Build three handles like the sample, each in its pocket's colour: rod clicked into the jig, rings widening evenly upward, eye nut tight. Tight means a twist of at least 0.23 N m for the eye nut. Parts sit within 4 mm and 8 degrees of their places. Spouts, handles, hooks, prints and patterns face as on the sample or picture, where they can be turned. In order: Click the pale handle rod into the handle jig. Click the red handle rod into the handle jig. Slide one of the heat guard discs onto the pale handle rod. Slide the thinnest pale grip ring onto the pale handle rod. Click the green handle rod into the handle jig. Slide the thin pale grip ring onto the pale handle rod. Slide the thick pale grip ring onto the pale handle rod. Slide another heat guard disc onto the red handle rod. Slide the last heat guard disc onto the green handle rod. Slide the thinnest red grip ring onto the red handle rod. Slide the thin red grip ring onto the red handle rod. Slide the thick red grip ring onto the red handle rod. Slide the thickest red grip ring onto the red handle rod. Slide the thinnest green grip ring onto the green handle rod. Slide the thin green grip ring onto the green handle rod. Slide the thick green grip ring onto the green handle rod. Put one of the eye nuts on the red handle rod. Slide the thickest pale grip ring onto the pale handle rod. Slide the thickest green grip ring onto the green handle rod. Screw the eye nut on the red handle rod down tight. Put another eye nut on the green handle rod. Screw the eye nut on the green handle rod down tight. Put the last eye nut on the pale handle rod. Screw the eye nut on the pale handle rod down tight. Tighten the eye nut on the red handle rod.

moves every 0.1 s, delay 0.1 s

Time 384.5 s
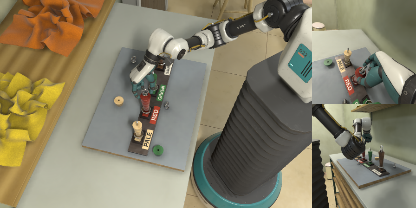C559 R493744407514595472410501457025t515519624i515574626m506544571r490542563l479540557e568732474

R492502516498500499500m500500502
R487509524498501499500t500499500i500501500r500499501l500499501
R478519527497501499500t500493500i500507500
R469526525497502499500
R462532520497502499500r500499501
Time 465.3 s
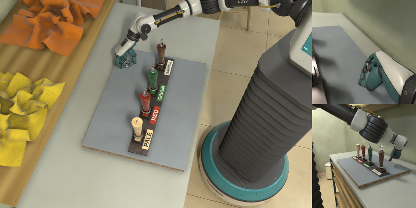C559 R468774462514593465407500464008t517530607i518561608m507545564r490542557l478541552e562709502

R490473451500503500500
R493474450500503500500
R496475450500503500500
R500476449500503501500
R504476449500504501500
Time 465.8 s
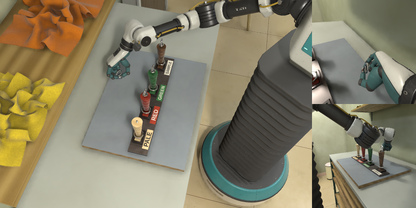C559 R464762437512593464405501469008t517530607i518561608m507545564r490542557l478541552e559716488

R507477448500504500500
R511478449500504500500
R514479449500505500500
R518480449500505500500
R521482450500505500500
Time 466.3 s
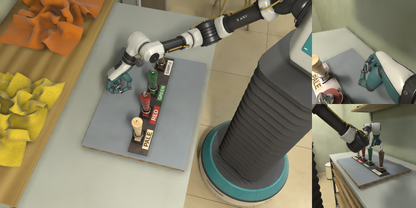C559 R469751411509593464403501477008t517530607i518561608m507545564r490542557l478541552e559725471

R524483451500506500500
R526484452500507500500
R527485454500506500500
R528487455500506500500
R525490462500506500500
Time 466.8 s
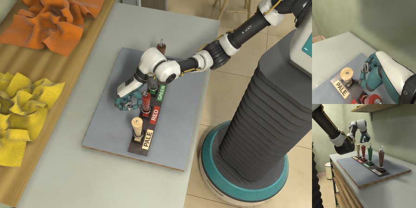C559 R480744387505593463401501487008t517530607i518561608m507545564r490542557l478541552e565732447

R518496473
R510499485500502500500
R505499494
hold
hold
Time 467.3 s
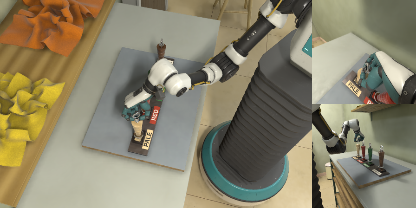C559 R487743377503593462400501493008t517530607i518561608m507545564r490542557l478541552e572734434

hold
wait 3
R501499501
hold
hold
hold
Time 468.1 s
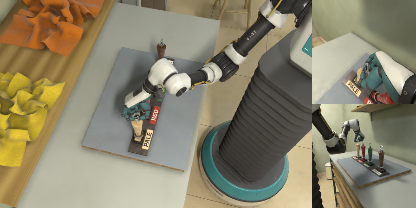C559 R487743377504593462400501493008t517530607i518561608m507545564r490542557l478541552e572734434

R501500500502503502500
R501502501503505503500
R502505500503504503500
R502506500501503502500
R501507500
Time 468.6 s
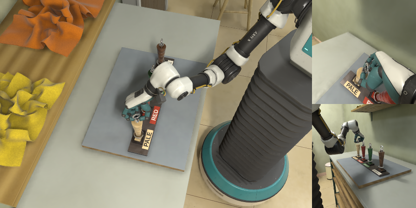C559 R486745377499594465400498497008t517530607i518561608m507545564r490542557l478541552e574735432

R501507500i501496498
R501504500t500501500i500498500
R502501500t500499500i500501500
Rt500496501i500503500
Rt499494500i499505499
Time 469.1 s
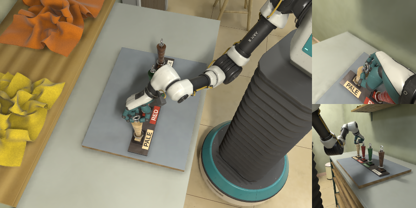C559 R486748377498594465400497499009t517529607i518562609m507545564r490542557l478541552e576736432

Rt499489500i498514499m500499504r500500503l500498502
Rt499493499i498511499m500500506r500499504l500498503
Rt500497499i499506500m500500506r500499503l500499502
Rm500500505r500500502l500500502
R501496500501498500500i500499500m500499504r500500502
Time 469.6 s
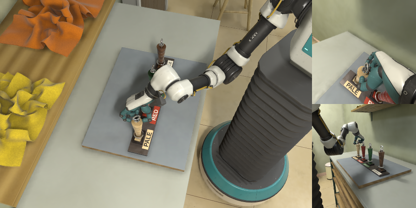C559 R486748377498594465400498499025t517519606i516575608m507544571r490541561l478540555e576736432

R501493500502495500500l500500502
R501488499504491500500r500500502
R502485499505488501500r500500502l501500502
R502482499506486501500
R503481499507485501500i500502500r500500502l500500502
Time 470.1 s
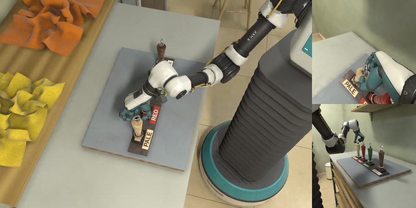C559 R486744377502596471401497485024t517520606i516574608m507543574r490541564l479539558e573734432

R504480499507483501500t499492507i499512511m500500501
R506481499507482502500t499486515i499518518l500500501
R509481501507482503500t500484516
R514483502508482503500t500489510i500506505
R519485505509484504500r500499500
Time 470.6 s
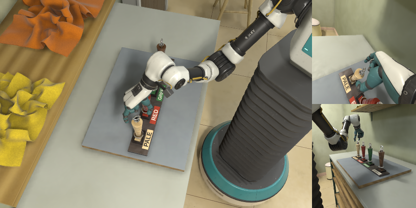C559 R489736378506599484410498456049t516504623i515593625m506543575r490541566l478539559e567730431

R523488507510486505500t500498501
R521493507509490505500t499499500
R515499505507493504500
R508502502505497502500
hold
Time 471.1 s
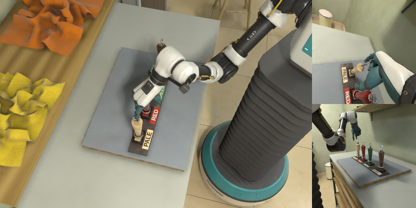C559 R497733381499600499420499440052t515501625i515593625m506543575r490540566l479539559e570731430

hold
R501498500500500500500
hold
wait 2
R502503500
R501508500
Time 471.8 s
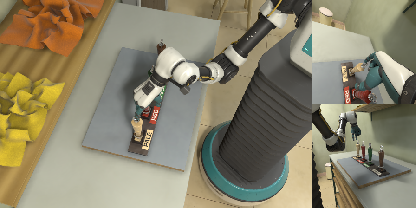C559 R497733381499600500420500440052t515500624i515593625m506543575r490540566l479539559e571732429

R500512500
R499511500499499500500
R497506500
R493501501500498500500
R490498504
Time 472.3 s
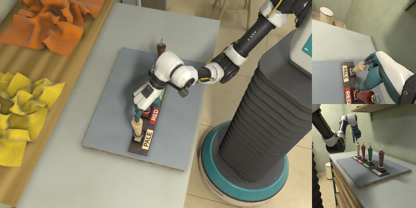C559 R496738381500600500421500439052t515500624i515593625m506543575r490540566l479539559e572733432

R490498509
R494498513500499500500
R499498517
R506499517500499501500i498501500
R511498514500499501500i497500500
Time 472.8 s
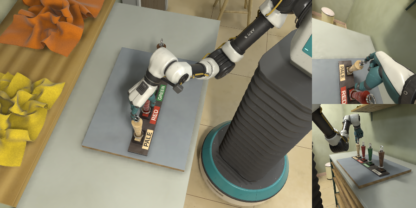C559 R492738385500600500423500437053t515500624i517594625m506543575r490540566l479539559e568732437

R516499507
R517498500i498494501
R516499491500499500500i500493501
R512498485i501492502
R504498483500498499500i503492502
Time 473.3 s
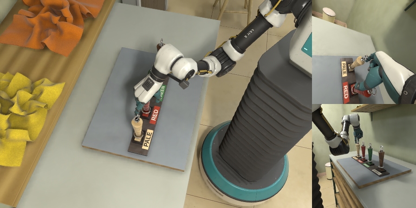C559 R497738388499600500423499436055t515500624i512597624m506543575r490540566l479539559e571735440

R496499483
R489499488500498500500i503501500
R485499495i502505499
R485499504500498500500i501508499
R487498510i500510498
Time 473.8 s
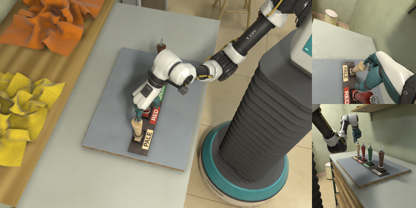C559 R495738382500600500425500434048t515500624i516584627m506543575r490540566l479539559e570732434

R493498515500499501500i499510498
R499498517i498509498
R507498516500500501500i498507499
R513497512500499500500
R517498505i497497501
